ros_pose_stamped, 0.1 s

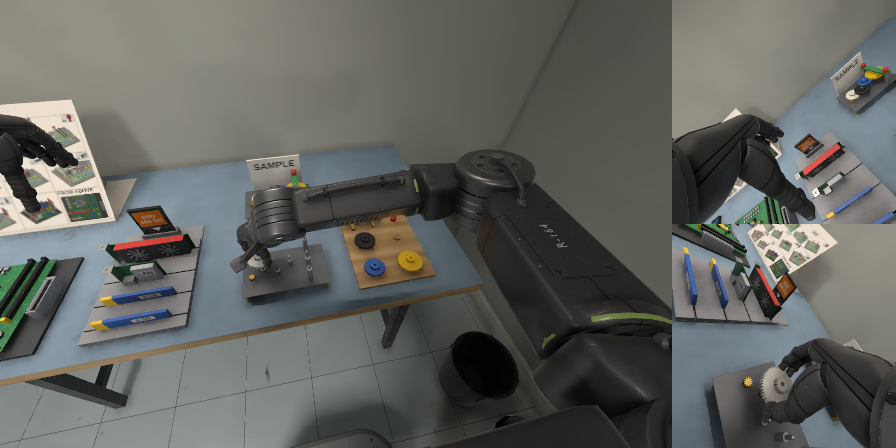R 482 72 83, 0 -1 -100, 83 56 -1, 40, tips 13 12 104, 20 66 105, 5 65 105, -9 35 47, -18 35 43. L 500 307 302, 0 0 -100, -100 0 0, 81, tips 13 10 103, 18 -89 104, 3 -90 105, -11 -90 102, -24 -88 86. Base. Head -12 47. Camera 132 -14 533, 66 -14 -73, -21 -98 0
right_pose: {position: {x: 0.4820, y: 0.0722, z: 0.0833}, orientation: {x: -0.468, y: -0.884, z: 0.003, w: 0.000}}
right_gripper: {position: 0.0404}
right_thumb: {thumb_x: 0.0126, thumb_y: 0.0125, thumb_z: 0.1043}
right_index: {index_x: 0.0196, index_y: 0.0657, index_z: 0.1050}
right_middle: {middle_x: 0.0054, middle_y: 0.0652, middle_z: 0.1053}
right_ring: {ring_x: -0.0088, ring_y: 0.0354, ring_z: 0.0466}
right_little: {little_x: -0.0185, little_y: 0.0349, little_z: 0.0426}
left_pose: {position: {x: 0.5000, y: 0.3068, z: 0.3021}, orientation: {x: 0.708, y: -0.707, z: 0.000, w: 0.001}}
left_gripper: {position: 0.0806}
left_thumb: {thumb_x: 0.0126, thumb_y: 0.0103, thumb_z: 0.1033}
left_index: {index_x: 0.0178, index_y: -0.0890, index_z: 0.1043}
left_middle: {middle_x: 0.0033, middle_y: -0.0895, middle_z: 0.1053}
left_ring: {ring_x: -0.0106, ring_y: -0.0901, ring_z: 0.1021}
left_little: {little_x: -0.0237, little_y: -0.0879, little_z: 0.0857}
base: {forward: 0.0000, left: 0.0000, turn_left: 0.000}
head: {pan: -0.209, tilt: 0.821}

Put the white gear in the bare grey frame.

right_pose: {position: {x: 0.4816, y: 0.0729, z: 0.0681}, orientation: {x: -0.468, y: -0.884, z: 0.000, w: 0.000}}
right_gripper: {position: 0.0255}
right_thumb: {thumb_x: 0.0137, thumb_y: 0.0249, thumb_z: 0.1028}
right_index: {index_x: 0.0189, index_y: 0.0588, index_z: 0.1041}
right_middle: {middle_x: 0.0054, middle_y: 0.0583, middle_z: 0.1032}
right_ring: {ring_x: -0.0085, ring_y: 0.0352, ring_z: 0.0468}
right_little: {little_x: -0.0181, little_y: 0.0349, little_z: 0.0425}
left_pose: {position: {x: 0.4998, y: 0.3055, z: 0.3023}, orientation: {x: 0.708, y: -0.707, z: 0.000, w: 0.000}}
base: {forward: 0.0001, left: -0.0001, turn_left: 0.000}
head: {pan: -0.207, tilt: 0.819}
